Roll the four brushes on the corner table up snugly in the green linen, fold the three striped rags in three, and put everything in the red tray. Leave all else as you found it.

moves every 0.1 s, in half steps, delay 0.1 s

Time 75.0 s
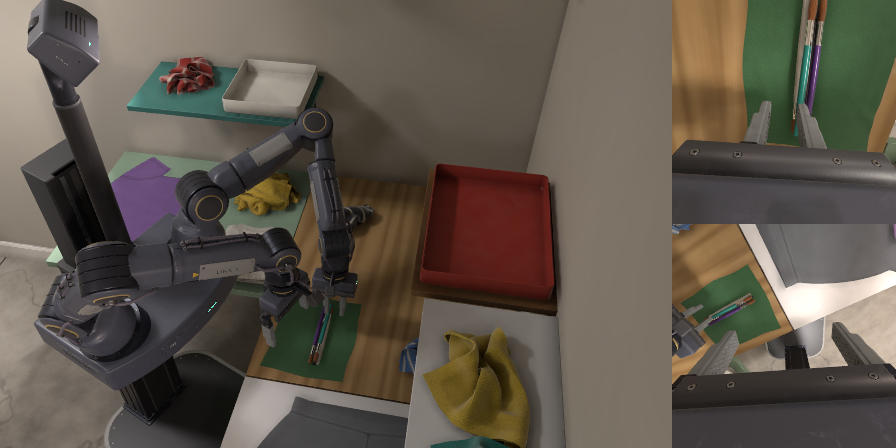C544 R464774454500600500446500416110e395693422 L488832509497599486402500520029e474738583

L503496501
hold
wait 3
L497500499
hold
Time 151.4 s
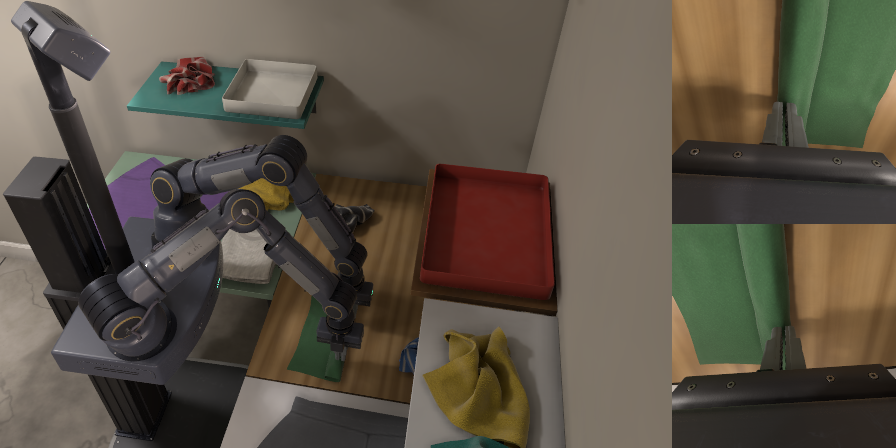C544 R491845480500600500598500480003e437733501 L498845513500600500402500521003e458719528

R499510498 L500510500
hold
hold
hold
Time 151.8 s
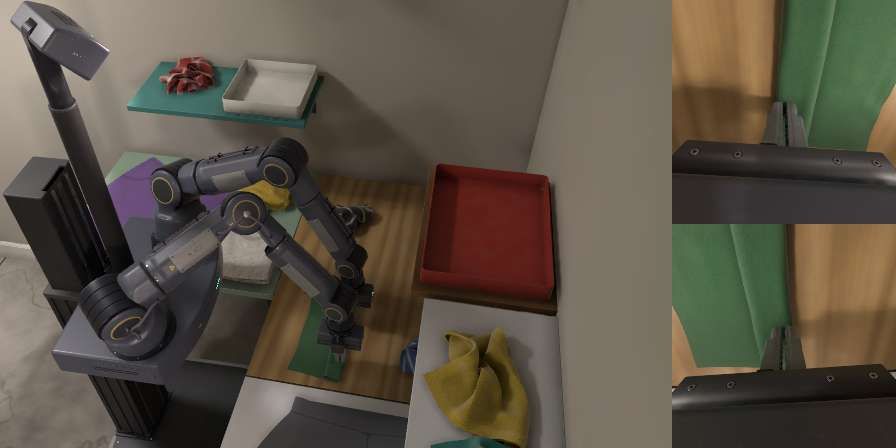C544 R491846480500600500598500479003e437734501 L498846513500600500402500521003e459721528

R491502501 L491500501
R485502502 L485500502
R480502502 L481500504
R479502504 L480502505
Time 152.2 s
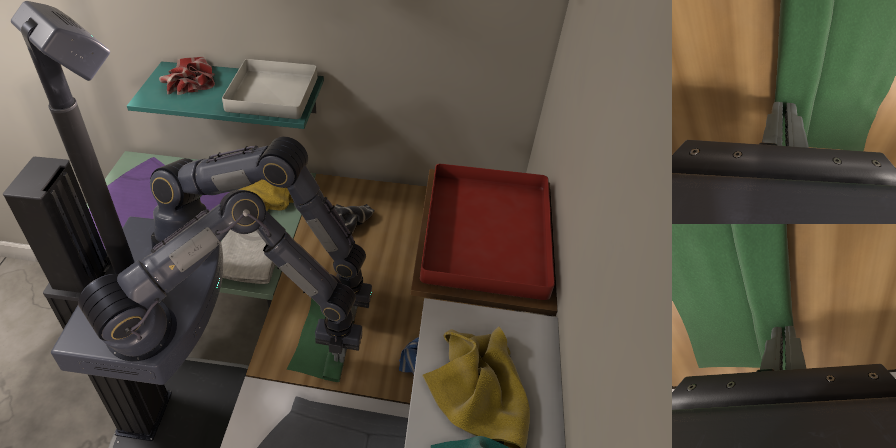C544 R490846480500600500598500479003e437733501 L496846513500600500402500521003e459720528

R479502504500500500500 L479502504
R479502504 L479500504
R479502504 L479500504
R479502504 L480502505
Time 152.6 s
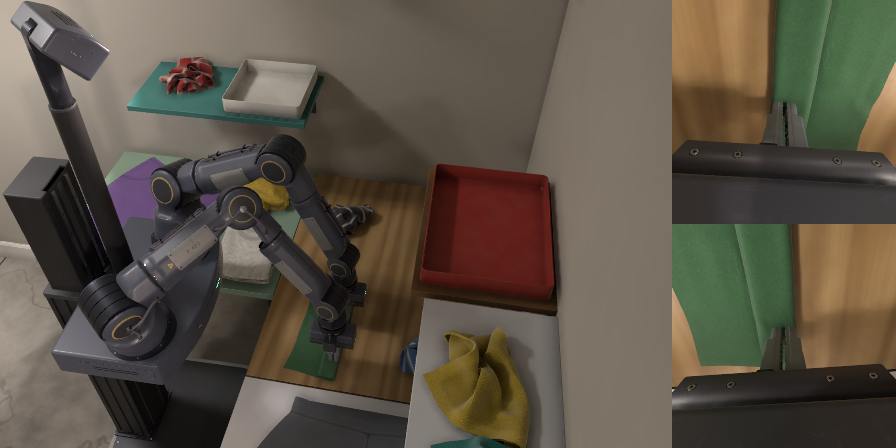C544 R486846481500600500598500479003e435731502 L493846514500600500402500521003e458718528

R479502504 L480502505
R479502504 L479502504
R479502504 L479502504
R479502504 L480502505
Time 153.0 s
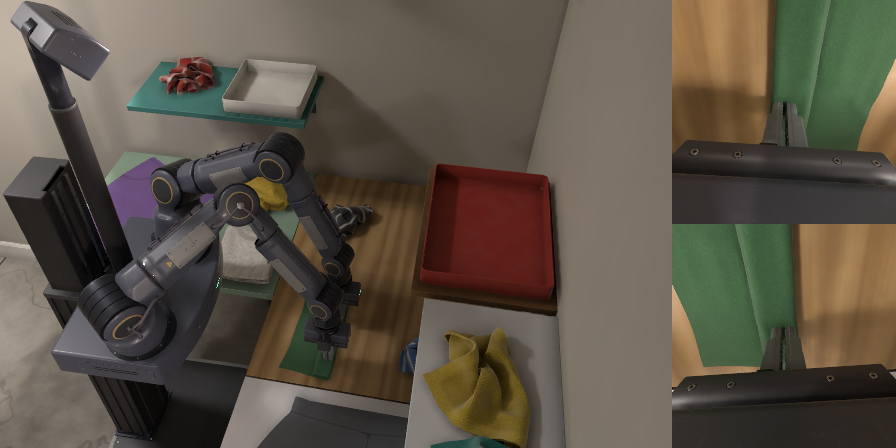C544 R482846482500600500598500479003e434730504 L489846515500600500402500521003e457717528

R479502504 L479502504e495496491
R479502504 L479502504
R479502504 L479502504
R480502505 L480502505
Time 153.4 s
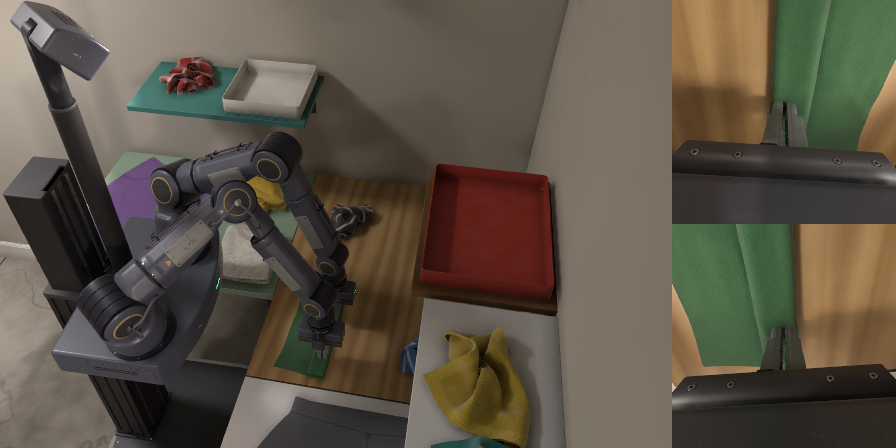C544 R479846482500600500598500479003e432728505 L486846515500600500402500521003e456716527

R479502504 L477502505
R480502502 L479502504
R480502502 L479502504
R480502502 L481502504
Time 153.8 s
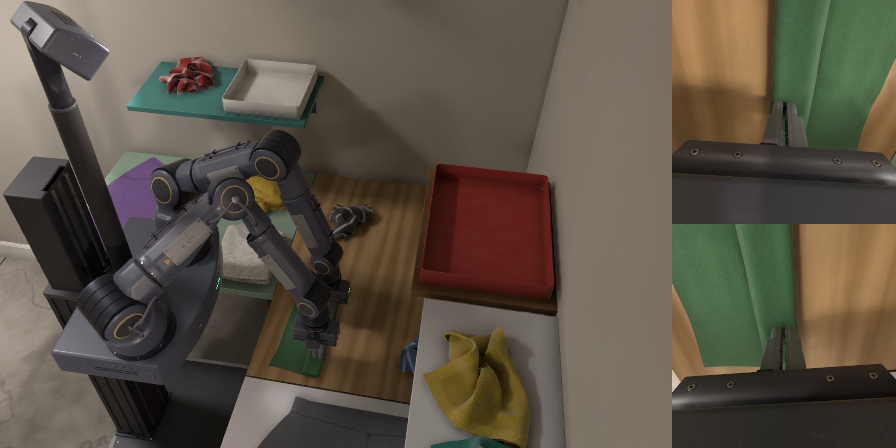C544 R476846483500600500598500479003e431727505 L482846516500600500402500521003e455714526

R485502502 L486502504
hold
hold
hold
R494494501500500500506 L495492499500500500506e500496507
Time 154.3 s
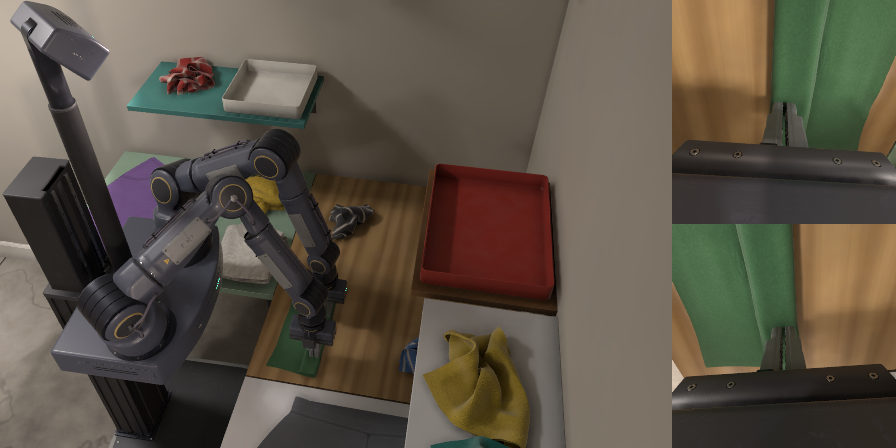C544 R474846484500600500598500479003e430726506 L481846516500600500402500521003e455714527

R493484504500500500510 L492484498500500500510e496488509
R493480504 L490480499e492484507
R490482503500500500509 L488482500500500500511e493486504
R483488503499500498500 L485488502501500497500e492488502
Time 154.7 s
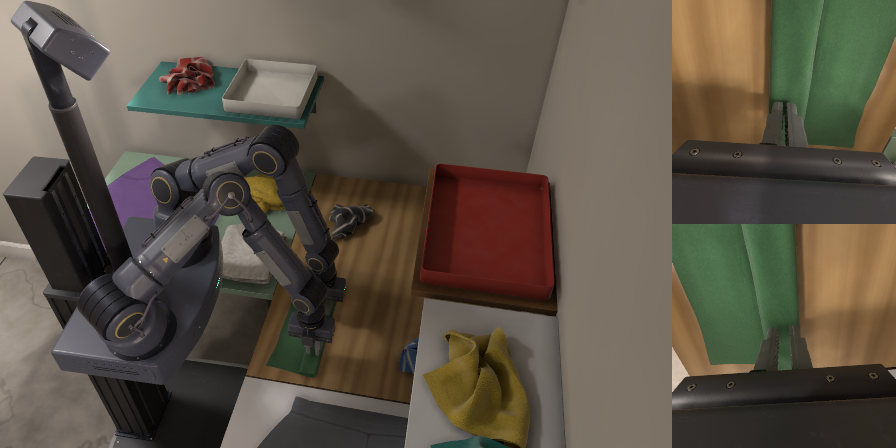C544 R473844484500600500598500479013e428724506 L480844516500600500402500521003e454711528

R477494505500500496500 L476494503500500496513e494490501
R466500506500500496500 L464500506500500496500e494492501
R462500507500500496500 L462500507500500496500e495492503
R473500505 L474500504e502496511
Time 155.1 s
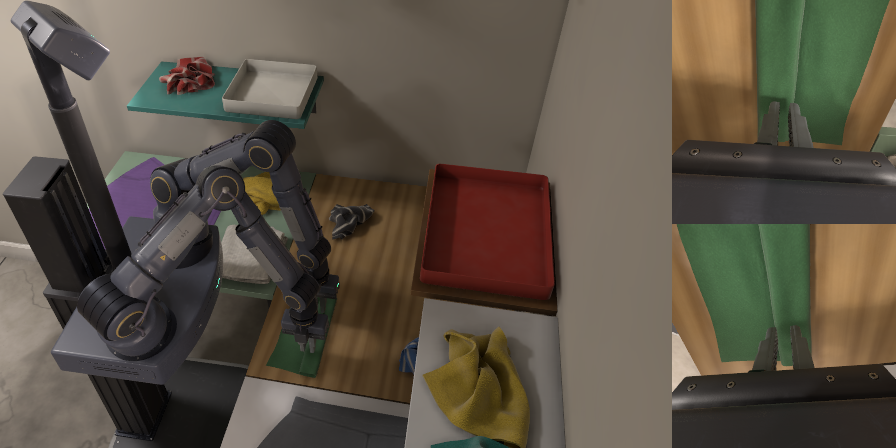C544 R468842485502600500598498479015e425721507 L475842517503600500402503521016e452709528

Le508500521
Le513504529
Le514506534
Le514506534
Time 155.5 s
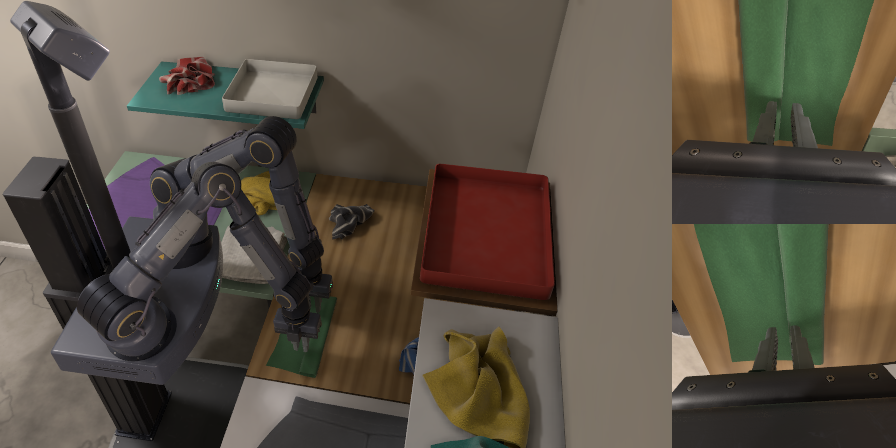C544 R465842486503600499598496479015e424719508 L472842518504600500402504521016e453708532

Le514508538
Le516510542
Le516512546
Le518518550
